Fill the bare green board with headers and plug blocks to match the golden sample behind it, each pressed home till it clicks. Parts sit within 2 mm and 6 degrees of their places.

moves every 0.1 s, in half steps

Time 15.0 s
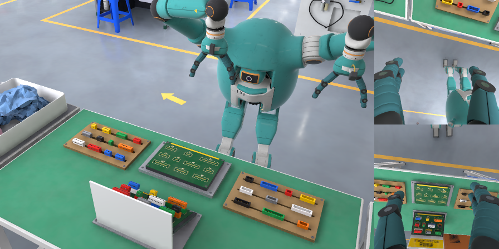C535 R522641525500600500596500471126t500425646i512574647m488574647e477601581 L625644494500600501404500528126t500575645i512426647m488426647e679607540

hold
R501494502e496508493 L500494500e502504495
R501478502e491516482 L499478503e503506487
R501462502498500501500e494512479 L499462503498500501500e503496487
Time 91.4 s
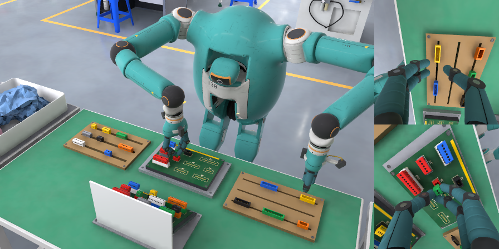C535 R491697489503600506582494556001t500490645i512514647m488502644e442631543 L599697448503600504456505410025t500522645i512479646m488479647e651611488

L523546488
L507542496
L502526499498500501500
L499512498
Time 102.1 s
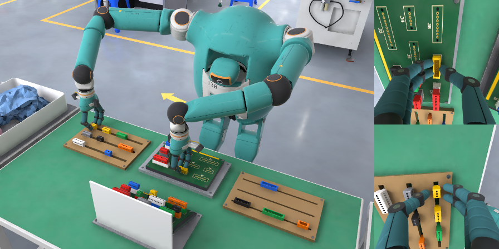C535 R404709545502600505545495589026t500478645i512521647m488521646e414620609 L497705476504600506452507413009t500513645i512486646m488487647e566629478

hold
Rt500504500i500495500m500495500 L500508500
L500514500
Rt500505500i500495500 L500518500
Rt500505500i500494500m500495500 L500520500
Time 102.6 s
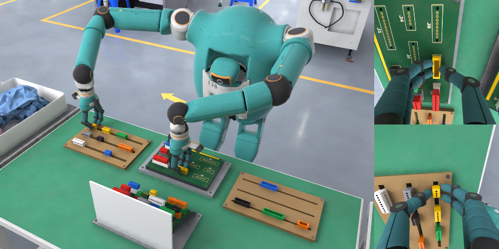C535 R404709545502600505545495589016t500483645i512516647m488516646e414620609 L497706476503600506452507413009t500513645i512486646m488487647e566629479

Rt500504500i500495500m500495500 L500520500
Rt500504500i500494500m500495500 L501520502
Rt500499500i500499500m500498500
Rt500506498i500495498m500496499
Rt500512495i500491496m500492497
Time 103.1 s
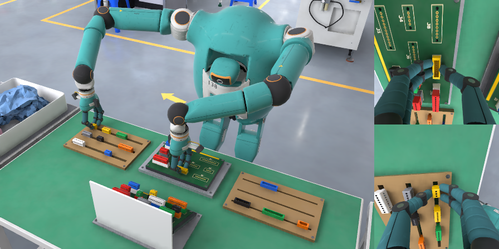C535 R404709545502600505545495589012t500484646i512513647m488513647e414620609 L497706476503600506452507413009t500513645i512486646m488487647e566629479

R497500499t500517492i500487494m500488494
Rt500516493m500489495
Rt500516493i500487495m500488495
hold
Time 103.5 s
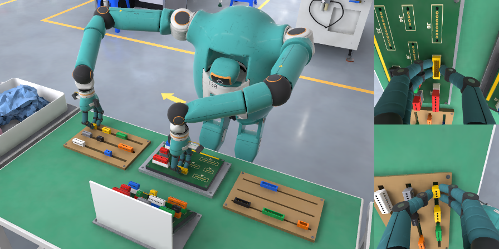C535 R404709545502600505545495589009t500486645i512512646m488512646e414620609 L497706476503600506452507413009t500513645i512486646m488487647e566629479

R496498497
hold
hold
hold
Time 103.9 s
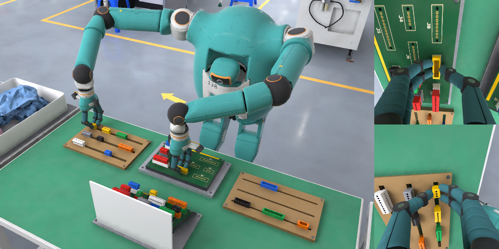C535 R404709545502600505545495589009t500486645i512512647m488512646e414620609 L497706476503600506452507413009t500513645i512486646m488487647e566629479

R499486498t500511496i500491497m500492497 L501510502t500492497i500506498m500508497
R499468498 L501502502t500499500i500501500m500501500
R498442496 L501502502t500501500i500499500m500499500
R508426494e504464509 L501500502t500502500i500497500m500497500
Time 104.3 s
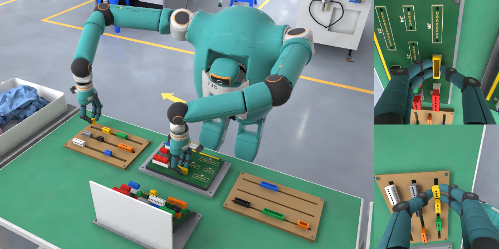C535 R404700544502600504545495589010t500486645i512512647m488513646e415617611 L497706476504600506452507413013t500515645i512485646m488486647e566629478

R538436483 L500488500t500503500i500496500m500496500
R571458467 L503472501t500506500i500494500m500492500
R589482458 L519456497t500506500i500496501m500494500
R594496455 L542448490500498500500
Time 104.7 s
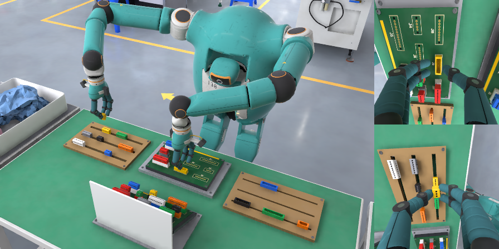C535 R419691537501600504545495589010t500486645i512512647m488513646e415614608 L499698475504600506452507412024t500521646i512480646m488479647e568625477

R598500454502500499500 L571462485
R598502454 L596484481
R596502455501500497500e504514431 L606500479500498500500
R596500455 L606502479
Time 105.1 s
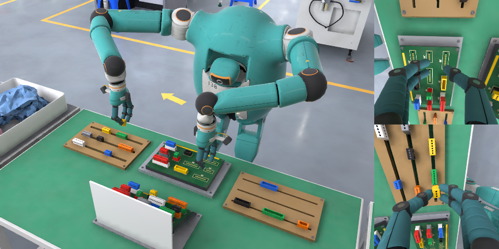C535 R441692527502600505545494589010t500486645i512512647m488513646e415618595 L520695471503600505453506412026t500522646i512479647m488479647e588620471

R596502455 L606502480e599484493
R594500455 L604500480e597480501
R594500455502500499500 L604502480500498500500
R597504456 L606506479
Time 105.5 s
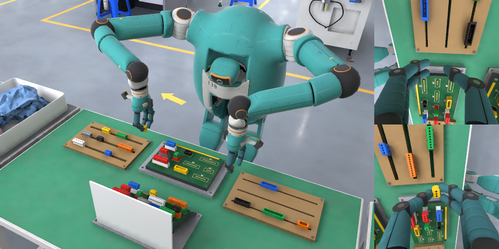C535 R462691517502600506545494589010t500486645i512512647m488513646e419622577 L544695467503600504454505411026t500522646i512479647m488479647e611617471

R596502455 L606500479
R594502455 L604502480499498498500
R596500455 L599508480
R594500455e555508421 L585516482
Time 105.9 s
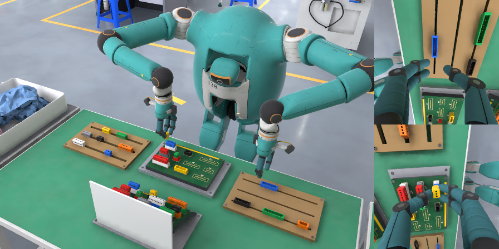C535 R484691507502600506545494589010t500486645i512512647m488513646e428626558 L566696463503600504455505411026t500522646i512479647m488479647e631614477

R589502458e557504427 L556532488
R581504462 L527546496500498500500
R563516469501500497500 L508542498
R541524479 L500526500
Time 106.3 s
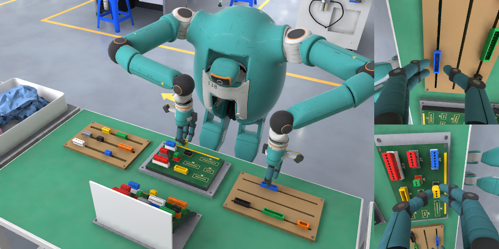C535 R499694499503600507545493589010t500486645i512512647m488513646e441628544 L572704461503600504456505410026t500522646i512479647m488479647e636617478

R521528492 L498514501
R505524497
hold
R500504500
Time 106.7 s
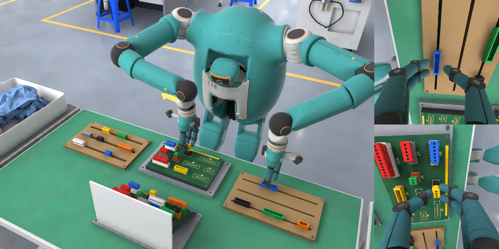C535 R501698498503600506545493589010t500486645i512512647m488513646e443631543 L572705462503600504456505410026t500522646i512479647m488479647e636618478

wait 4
R501500502
hold
hold
R500502500
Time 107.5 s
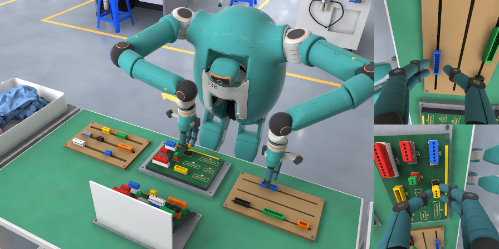C535 R501698498503600506545493589010t500486645i512512647m488513646e443631543 L572705462503600504456505410026t500522646i512479647m488479647e636618478

hold
hold
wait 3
R503500501499502503500 L500502500
R503502501499506503500 L502506499
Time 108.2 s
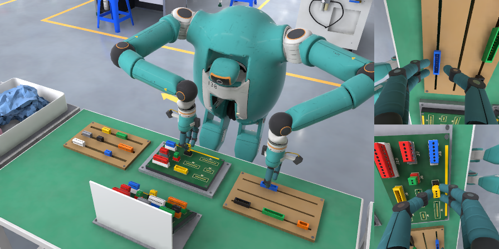C535 R501698499503600506545493589010t500486645i512512647m488513646e443631543 L572705462503600504456505410026t500522646i512479647m488479647e636618478

R503506501499508503500 L502508499
R500508500 L500508500
R500510500 L500510500
R500512500 L500510500
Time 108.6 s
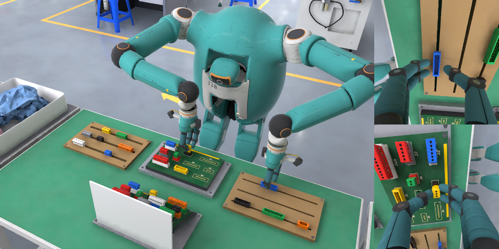C535 R502699498502600505549494587010t500486645i512512647m488513646e443632542 L572707461503600504456505410026t500522646i512479647m488479647e636619478

R500512500 L501510502
R500510500 L501510502
R500508500 L500510500
L500510500e495498498
